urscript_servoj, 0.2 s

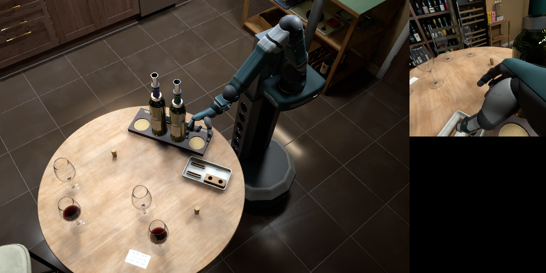R joints 86 16 120 -15 63, 137 -599 171, 57 -50 -65, -66 -75 -1, 50, tips 15 3 125, 15 91 126, 6 43 74. Torso joints 677. Base. Camera 893 -1102 1451, -47 34 -81, 53 85 4
servoj([1.5038, 0.2873, 2.0884, -0.2572, 1.1038])
rq_move(123)
set_thumb([0.015, 0.003, 0.125])
set_index([0.015, 0.091, 0.126])
set_middle([0.006, 0.043, 0.074])
set_torso([0.677])
set_base([0.000, 0.000, 0.0000])

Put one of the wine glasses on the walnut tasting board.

servoj([1.4697, 0.3896, 1.9144, -0.2172, 1.1313])
rq_move(122)
set_thumb([0.015, 0.003, 0.124])
set_middle([0.006, 0.043, 0.073])
set_base([0.000, 0.000, -0.0001])
